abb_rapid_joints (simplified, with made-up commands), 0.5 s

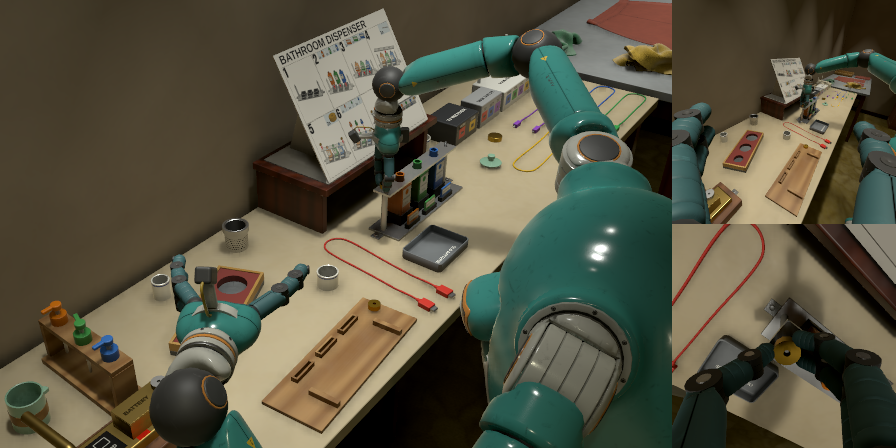R joints 108 91 -110 84 -71 69 -107, 483 -503 132, 0 -1 -100, 44 -90 1, 16, tips 0 -16 145, 12 16 146, -12 18 147. L joints 31 61 26 109 -48 71 -125, 427 259 422, 28 -96 -7, -96 -29 5, 126, tips 0 75 145, 12 -74 147, -12 -74 147. Torso joints 451. Base. Camera 50 903 969, 31 -78 -54, -93 -37 0
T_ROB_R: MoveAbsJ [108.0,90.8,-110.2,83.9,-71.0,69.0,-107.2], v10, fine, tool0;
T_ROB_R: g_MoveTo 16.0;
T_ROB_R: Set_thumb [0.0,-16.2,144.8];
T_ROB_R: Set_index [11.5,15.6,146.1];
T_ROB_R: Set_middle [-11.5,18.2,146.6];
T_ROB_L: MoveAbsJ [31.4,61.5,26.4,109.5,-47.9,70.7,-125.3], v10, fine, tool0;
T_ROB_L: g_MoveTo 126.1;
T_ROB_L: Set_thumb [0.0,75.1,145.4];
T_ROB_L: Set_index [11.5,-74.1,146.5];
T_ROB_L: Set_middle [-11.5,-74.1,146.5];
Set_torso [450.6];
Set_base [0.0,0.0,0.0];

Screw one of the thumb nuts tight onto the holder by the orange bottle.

T_ROB_R: MoveAbsJ [111.8,89.1,-116.4,82.6,-68.6,67.7,-44.4], v50, fine, tool0;
T_ROB_R: g_MoveTo 0.8;
T_ROB_R: Set_thumb [0.0,-8.1,142.0];
T_ROB_R: Set_index [11.5,9.2,143.5];
T_ROB_R: Set_middle [-11.5,8.8,143.7];
T_ROB_L: MoveAbsJ [31.2,61.2,26.2,109.4,-48.0,70.8,-125.5], v10, fine, tool0;
Set_torso [452.0];
Set_base [-0.2,0.1,0.0];
